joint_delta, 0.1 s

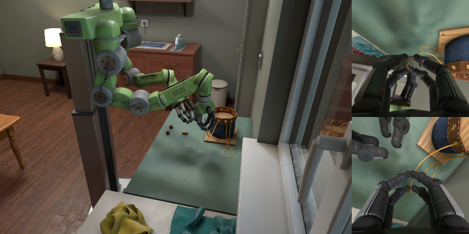R joints 1 -20 83 56 68 -151 43, 497 -183 966, 9 9 -99, 93 35 12, 0, tips 19 -5 147, 18 5 148, -18 9 147, -18 -8 147. L joints -40 -50 82 79 26 -76 -60, 429 -120 969, 50 -52 -69, 57 80 -19, 10, tips 18 13 146, 18 -13 147, -18 -13 147, -18 13 147. Torso joints 716. Base. Camera 381 -1290 1638, -2 87 -49, 100 3 0

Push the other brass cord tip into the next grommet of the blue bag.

R498501489520513487398500t500511495i500482492m500486494r500514494 L554568530446608343351501i500500500m500500500r500500500 T498 B500500500
